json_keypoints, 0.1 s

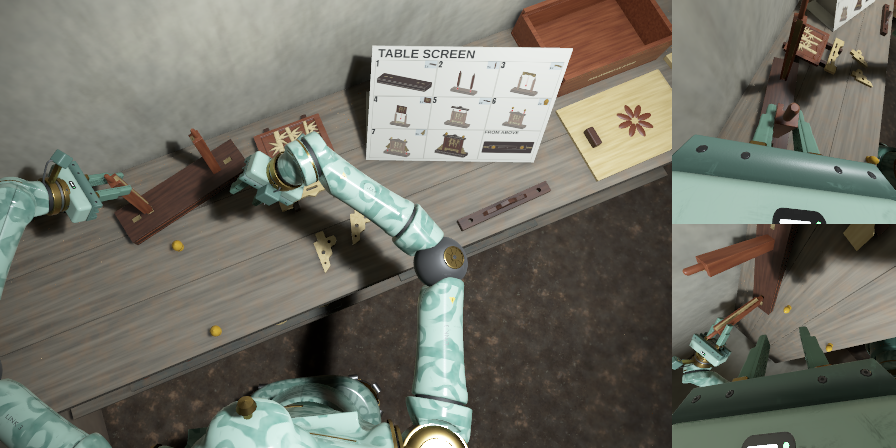R 575 35 245, 3 64 -77, -35 -72 -60, 42. L 632 298 214, 35 -62 -70, -87 -49 0, 24. Base. Camera 233 -112 1212, 26 -2 -96, -10 -100 0
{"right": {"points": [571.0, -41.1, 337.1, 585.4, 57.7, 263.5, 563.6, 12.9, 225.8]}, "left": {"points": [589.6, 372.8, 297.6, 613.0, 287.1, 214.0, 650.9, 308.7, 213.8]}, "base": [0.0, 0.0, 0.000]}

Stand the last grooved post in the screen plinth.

{"right": {"points": [571.0, -41.1, 337.0, 585.5, 57.6, 263.4, 563.7, 12.9, 225.7]}, "left": {"points": [589.2, 372.1, 292.8, 622.8, 292.2, 209.2, 640.2, 302.1, 209.2]}}
